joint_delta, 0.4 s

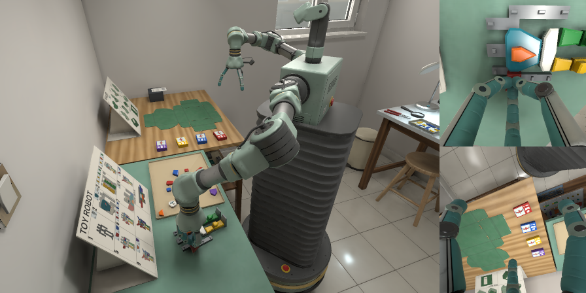R joints 102 29 -82 108 -119 124 128, 441 -103 310, 0 0 -100, 0 100 0, 142, tips 0 -82 147, 71 41 147, -71 41 147. L joints 72 111 -110 97 -105 62 -116, 146 658 38, 0 1 -100, 10 -100 -1, 0, tips 0 6 147, 5 -5 147, -7 -4 147. Torso joints 394. Base. Camera -230 1049 748, 47 -70 -54, -83 -55 -1

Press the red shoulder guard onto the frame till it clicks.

R501496499497500501500500 L501492483491508485500544t500470478i465522466m534520467 B500500500
